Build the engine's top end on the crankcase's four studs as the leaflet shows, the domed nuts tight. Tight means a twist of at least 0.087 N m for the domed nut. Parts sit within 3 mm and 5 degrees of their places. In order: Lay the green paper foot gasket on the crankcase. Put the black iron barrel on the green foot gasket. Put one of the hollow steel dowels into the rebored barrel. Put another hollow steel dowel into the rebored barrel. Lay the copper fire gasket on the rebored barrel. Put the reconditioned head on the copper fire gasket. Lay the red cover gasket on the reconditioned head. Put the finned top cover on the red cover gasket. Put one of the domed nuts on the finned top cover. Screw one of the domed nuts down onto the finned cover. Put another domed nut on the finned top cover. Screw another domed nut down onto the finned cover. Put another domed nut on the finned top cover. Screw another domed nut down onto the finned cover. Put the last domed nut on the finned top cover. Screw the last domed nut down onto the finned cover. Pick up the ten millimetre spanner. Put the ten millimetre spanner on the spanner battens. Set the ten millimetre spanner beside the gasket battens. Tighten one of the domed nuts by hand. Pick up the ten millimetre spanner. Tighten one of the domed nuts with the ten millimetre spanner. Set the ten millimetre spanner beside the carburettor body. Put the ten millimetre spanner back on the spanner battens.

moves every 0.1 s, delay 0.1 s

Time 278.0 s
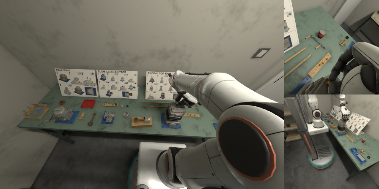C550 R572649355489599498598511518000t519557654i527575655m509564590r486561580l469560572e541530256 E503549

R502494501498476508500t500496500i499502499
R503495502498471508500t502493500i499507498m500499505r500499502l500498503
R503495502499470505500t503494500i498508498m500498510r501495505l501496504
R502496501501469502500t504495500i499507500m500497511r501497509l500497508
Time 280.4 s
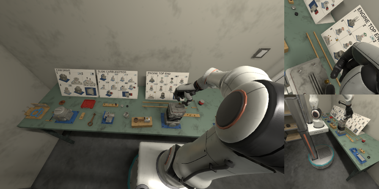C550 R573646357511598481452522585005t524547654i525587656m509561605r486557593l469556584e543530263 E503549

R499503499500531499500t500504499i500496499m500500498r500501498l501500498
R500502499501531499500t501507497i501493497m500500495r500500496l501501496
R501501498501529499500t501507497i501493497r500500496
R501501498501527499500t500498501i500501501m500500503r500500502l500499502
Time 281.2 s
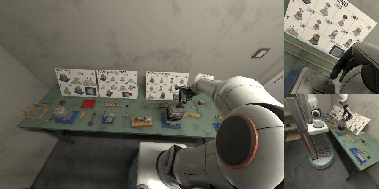C550 R572650357495598478519522596002t524549654i526585656m509561604r486557593l469555584e539530255 E503549

hold
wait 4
Ri499499500
R500502499501501500500t500504501i500495500
hold
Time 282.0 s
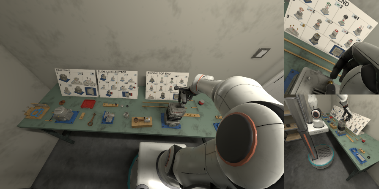C550 R572650357496597478519522596003t524549654i526585657m509562605r486557594l469555584e539530255 E503549

Ri500495500
Rt500503500i500495500
R500501499500502500500t500503500i500495500
R500501498500511500500t500504500i500495500
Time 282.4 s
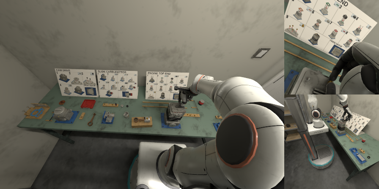C550 R572650357496598479519522596000t524552655i526579657m509562605r486557594l469555584e539530254 E503549

R500502498500521500500t500500499i500499499
R499502498500525499500t501506497i501493496m500500498r500500498l501501499
R498502498500526499500t502514493i503486492m500499495r500500496l501501496
R498501498499526499500t503519490i504481489r500500496
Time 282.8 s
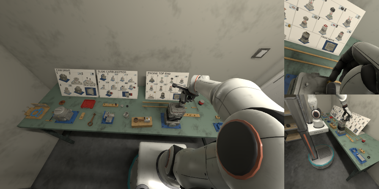C550 R573650356490598481543522587000t524553654i526577657m509562605r486557594l469555584e538531253 E503549

R499501497499528499500m500500495r500500496l501501496
R498502497499529499500t504519490m500500495r500500496l501501497
R498502497500531499500r500500496l501501497
R498502496500534497500m500500496r500501496l500501497
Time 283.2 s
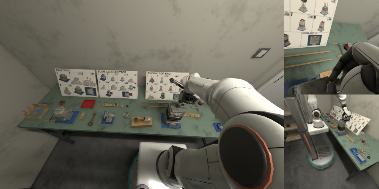C550 R572650356483598487575521563000t522554655i526577657m509562599r486557588l470557579e539531252 E503549

R497502496501534493500m500500496r500501496l500501497
R496503497501531489500
R495503498501530485500t507519489m500500496r499501496l500501497
R495504500499531482500
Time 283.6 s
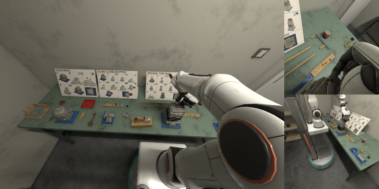C550 R572650356488599498597512520000t521554655i526577657m509562594r486558584l470558576e541530257 E503549

R495504502497532481500i504482489m500501497r499501497l500501497
R496503503495534482500
R497502504494534484500t506518491m500502498r500502499l500500499
R498502505493533487500
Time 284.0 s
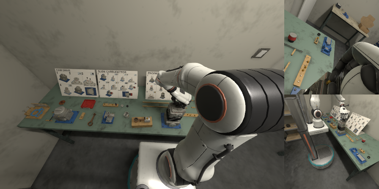C550 R571650355514599496595486472000t521554654i526577657m510563590r486558580l469559573e539532278 E503549

R499503505493528491500
R501503504496516496500r499502499
hold
hold
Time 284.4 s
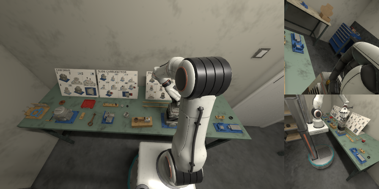C550 R571650355524595481574470440000t521559651i526575657m510564589r486560580l469559572e537540299 E503549

R503499502t504508496i503488493
R504496501t501502499i501497498
R504494502t500499500i500501500r500499500
R504492503500496501500i499502500
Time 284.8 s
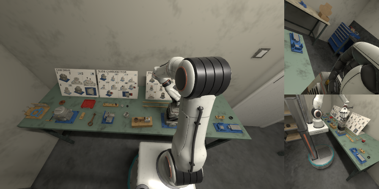C550 R571649355523595481574470440000t523558652i528575657m510564589r485561579l469559572e537540299 E503549

R504493501503483506500t500499498i499503500
R503494499506471510500t502499498i499503500
R503494498507466514500t503495499i498508500m500499504r500499502l500499502
R503495498506465518500t505492500i499509500m500498509r501496505l501496504
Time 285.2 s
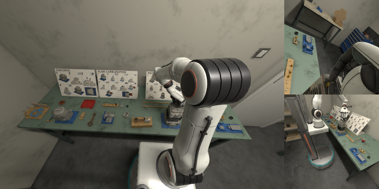C550 R572648355519597489588478458000t519553654i526578656m510564589r485560580l469559572e538535287 E503549

R504495499504465520500t505491501i499507500m500497511r501498509l500497507
R504497499502468518500t503496501m499499510r501499505l500499505
R503498500500471516500t501500500m499500507r500500503l500500503
R503498500499472515500m499500503r500500503l501500502
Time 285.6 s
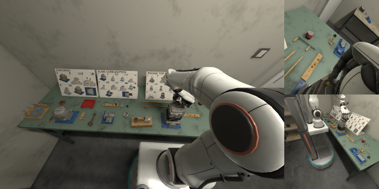C550 R572648356495600498600505507008t525545655i525587657m509561600r486558587l469556579e541530261 E503549

R503498501498472512500m500500503l501500502
R502497501499470506500r500500503l501500502
R501498502501468502500m500501502r499500503l501500502
R501499501501468501500r499500503l500500503
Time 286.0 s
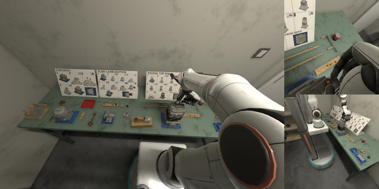C550 R572647356482598488585522548006t525546654i525587657m509561605r486558590l470556581e539531253 E503549

R501499501501470500500r500500503
R501499501501472500500l500500502
R500499501501473501500
R500499501501473501500
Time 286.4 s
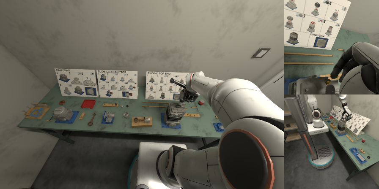C550 R572647356489598481555522581007t525546654i525587657m509562605r486558594l469556584e538531250 E503549

R500499501501473501500
R500499501500474501500
R499499501500474501500
R498500501500472502500
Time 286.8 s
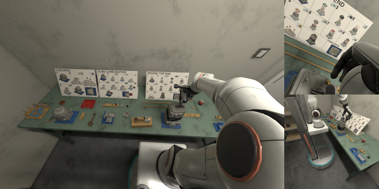C550 R573646357497598478518522596007t525546654i525587657m509562605r486558594l469556584e538531253 E503549

R499500501500472502500
R500499501500471502500
R500498500500468502500
R501498500500468502500
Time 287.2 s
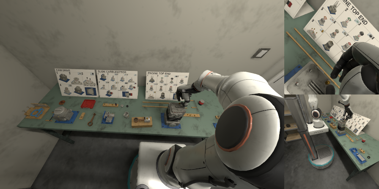C550 R573646357507597479476522595007t525546654i525587657m509562605r486558594l469556584e540530258 E503549

R501499500500479501500
R500500500500492501500
hold
hold
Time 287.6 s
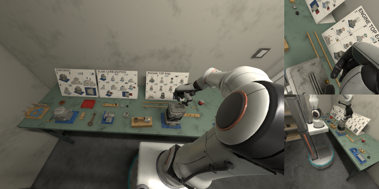C550 R573646357513598482448522582007t525546654i525587657m509562605r486558594l469556584e543530263 E503549

R498503500500507501500t499502501i500498500
R497507500500512501500t500501500i500498499
R497510499500509500500t500504499i501495498m500500497r500500497l501500498
R499509499t500500499i500499499m500501500r500499500l501500500
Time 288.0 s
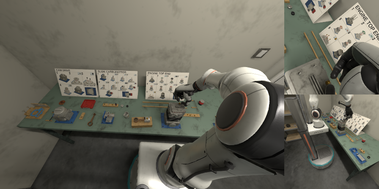C550 R573648357510598481455522587005t524548655i525586657m509562605r486558594l469556584e543530263 E503549

R500505500t500503499i500497499m500500498r500500498l501500499
Rt500499501i500501501m500500502r500500502l500500501
Rt500501500i500499500m500500501r499500500
Rt500499501i500501501m500500502r500500501l500500501
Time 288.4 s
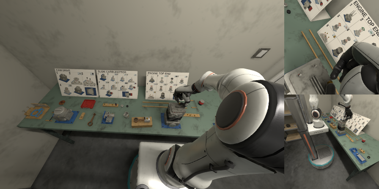C550 R572650357509598481458521588002t524550654i526584655m509562603r486557592l470556584e543530263 E503549

Ri499501501
hold
hold
hold
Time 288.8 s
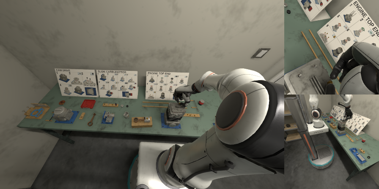C550 R572650358509598481458521588003t524549655i526585656m509562605r486557594l469556585e543530263 E503549

hold
hold
hold
hold
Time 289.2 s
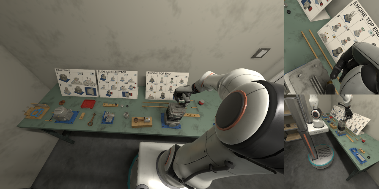C550 R572650357509598481458521588003t524549655i526585656m509561605r486557594l469556585e543530263 E503549

hold
Rt500501500i500499500
Rt500505500i500495500
hold
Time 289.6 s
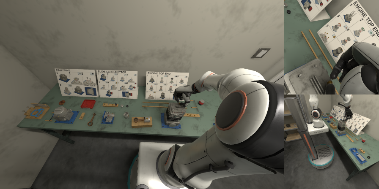C550 R572650357509598481458521588003t524549655i526585656m509561605r486557594l469556585e543530263 E503549

hold
R500501499500501500500t500504500i500496501
Ri500496501
Ri500495500
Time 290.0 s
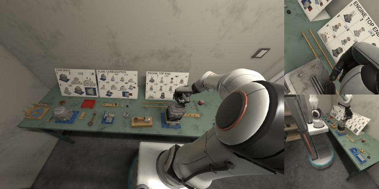C550 R572650357509598481458521588000t524553655i526580656m509562605r486557594l469556585e543530263 E503549

Rt500504499i500499499
Rt501503498i501496498
Rt502510494i502490494m500500496r499501497l501500497
R499502499500501500500t503517491i503483491m500499495r499500496l501501496
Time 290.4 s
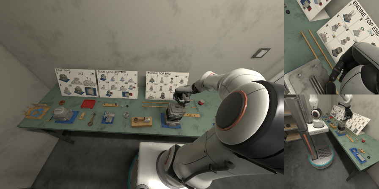C550 R572650358509598481459521589000t524553655i526578657m509562606r486557593l469556585e543530263 E503549

R500502498499509500500t503519490i504482489r500500496
R500501498499518500500m500500495r500500496l501501496
R499502497500523499500m500500495r500501496
R501501497501525499500i504482490r500501496l501501497
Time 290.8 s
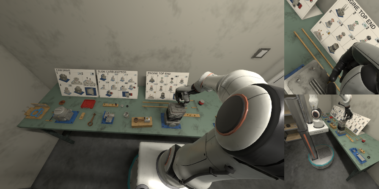C550 R572650357505598478475522594000t523553655i526577656m509562599r486558588l470557579e542530261 E503549

R501502497500526499500m500500496r500501496l500501497
R501502497500527499500m500500496r500501496l500501497
R501502497500527499500
R501502497500526499500t507520489m500500496r500501496l500501497
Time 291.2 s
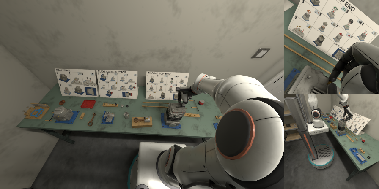C550 R572650357497598479513522597000t520553655i526577657m510562594r486559583l470558576e539530256 E503549

R500502496500525499500
R499502497500523499500m500501497r499501497l500501498
R499502498499515499500t508519489m500502498r499502498
hold
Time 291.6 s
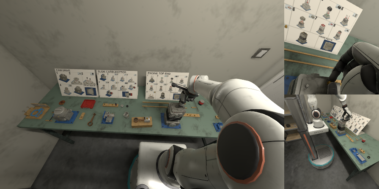C550 R572650357490598482546521586000t520554655i526576656m510562590r486560580l470559573e538531252 E503549

hold
hold
R499499498t505511495i502490495
R499496498t500501500i500499500
R499494498t500499500i500501500
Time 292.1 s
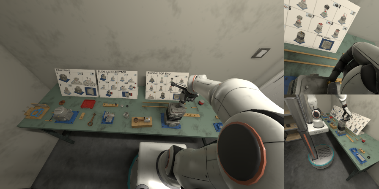C550 R573650356490598481547521585000t521554655i526576657m510564589r485561579l469559573e538531252 E503549

R499493499500497500500t500498500i500501499
R499495500500487500500t500496500i500501499
R499496501500478500500t500496500i500501499
R500497501500474501500t501493500i499508499m500499506r500498505l501498503
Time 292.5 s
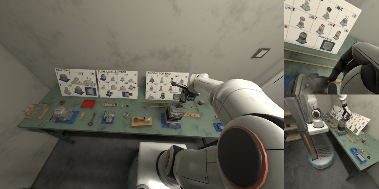C550 R572648356492598480540522589000t521553655i526579657m510564589r485561579l469559573e538531251 E503549

R500498501500474501500t502495500i499509500m500499508l501496505
R500499501501474501500t503497500i499506500m499499508r501497510l500497508
R499498502501472501500m499500509l499499505
R499498502500470501500m499499507r501500505l499500503
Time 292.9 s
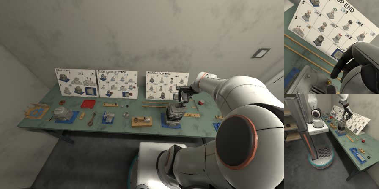C550 R572647356500598478503522598007t522547655i525587657m509562596r486558585l470556578e539530254 E503549

R500498501500468501500m500499505r500500503l500500502
R502498500500467502500m500500503r499500503l501500502
R503497500500474502500t501500500m500501503r499500503l501500502
R502498501500488501500r500500502l501500502
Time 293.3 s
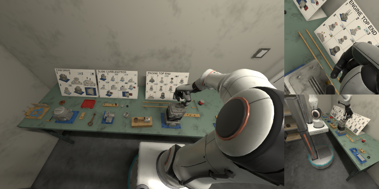C550 R573646357511598481457522588006t524546655i525587657m509561603r486558591l469556582e542530261 E503549

Rl501500502
Rr500499501
R500500499
R499501499500492500500t500501499
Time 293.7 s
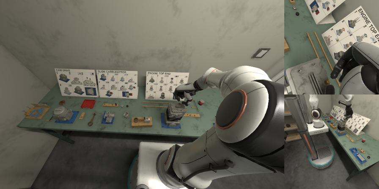C550 R573646357512598482448522583007t525546655i525587657m509562605r486557594l470556584e543530263 E503549

R496501500500477500500t500504498i500496498m500500498r500500498l500500499
R496501500501467503500t500501499i500499499m500500501r500501500l500499500
R497501500504466507500t500504499i500496499m500500498r500500498l500500498
R500501499506467510500t501505498i501494498m500500495r500500496l501500496
